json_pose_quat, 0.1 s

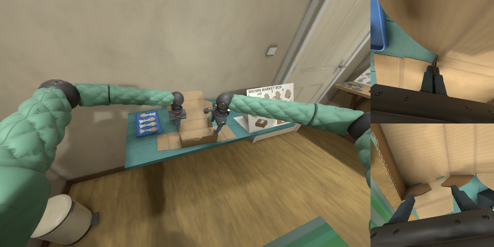R 777 -136 91, 21 6 -97, 93 29 22, 81. L 793 111 52, -3 -1 -100, 29 -96 0, 2. Base. Head 4 39. Camera 148 13 613, 77 6 -63, 8 -100 0
{"right": {"position": [0.777, -0.136, 0.091], "rotation": [0.068, 0.590, 0.800, 0.090], "gripper": 0.081}, "left": {"position": [0.793, 0.111, 0.052], "rotation": [0.002, 0.989, 0.146, -0.016], "gripper": 0.002}, "base": [0.000, 0.000, 0.000], "head": [0.076, 0.678]}

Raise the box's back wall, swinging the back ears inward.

{"right": {"position": [0.778, -0.136, 0.085], "rotation": [0.071, 0.591, 0.798, 0.097], "gripper": 0.082}, "left": {"position": [0.785, 0.108, 0.049], "rotation": [-0.010, 0.988, 0.142, 0.061], "gripper": 0.000}}
